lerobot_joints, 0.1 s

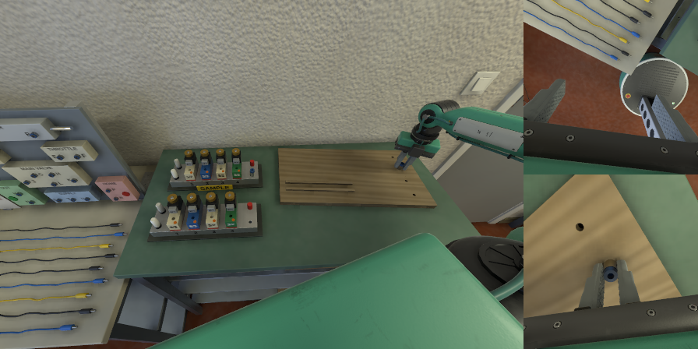R joints 65 92 -80 91 -89 76 -135, 432 -680 36, -1 0 -100, -73 -69 1, 16. L joints 7 98 16 123 110 -104 37, 382 447 290, 0 0 -100, 0 -100 0, 110. Torso joints 628. Base. Head -20 49. Camera 126 -28 566, 62 -23 -75, -34 -94 0
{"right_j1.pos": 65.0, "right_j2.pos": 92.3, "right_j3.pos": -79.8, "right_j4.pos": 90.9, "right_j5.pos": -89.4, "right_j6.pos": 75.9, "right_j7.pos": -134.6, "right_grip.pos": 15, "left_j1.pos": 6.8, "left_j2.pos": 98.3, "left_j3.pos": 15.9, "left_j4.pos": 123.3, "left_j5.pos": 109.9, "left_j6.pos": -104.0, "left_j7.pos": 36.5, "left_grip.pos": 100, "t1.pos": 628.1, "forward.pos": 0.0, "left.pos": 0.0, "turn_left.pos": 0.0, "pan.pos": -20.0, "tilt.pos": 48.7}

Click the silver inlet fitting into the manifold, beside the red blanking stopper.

{"right_j1.pos": 65.3, "right_j2.pos": 92.4, "right_j3.pos": -79.4, "right_j4.pos": 91.1, "right_j5.pos": -89.4, "right_j6.pos": 76.5, "right_j7.pos": -134.6, "right_grip.pos": 0, "left_j1.pos": 6.9, "left_j2.pos": 98.2, "left_j3.pos": 15.9, "left_j4.pos": 123.4, "left_j5.pos": 109.9, "left_j6.pos": -104.0, "left_j7.pos": 36.5, "left_grip.pos": 100, "t1.pos": 628.2, "forward.pos": 0.0, "left.pos": 0.1, "turn_left.pos": 0.0, "pan.pos": -20.0, "tilt.pos": 48.7}
